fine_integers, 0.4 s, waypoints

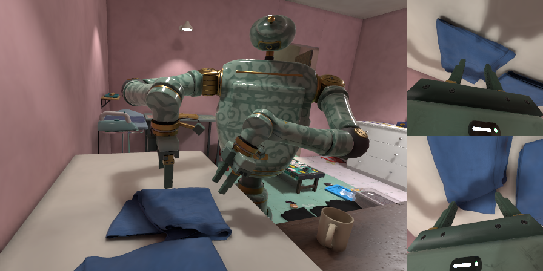R 455 -304 992, -16 -3 -99, 89 43 -16, 87. L 394 -153 949, 0 -45 -89, 88 42 -21, 43. Base. Camera 976 -157 1227, -97 -9 -22, -11 99 7
45472,-30380,99187,-16024,-25525,1630,8702,39424,-15341,94885,14709,24381,-5775,4336,0,0,0

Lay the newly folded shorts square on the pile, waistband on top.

38963,-34925,103806,-16257,-25632,-1713,11000,30852,-20324,97111,14500,22659,-2842,5036,13,1,3
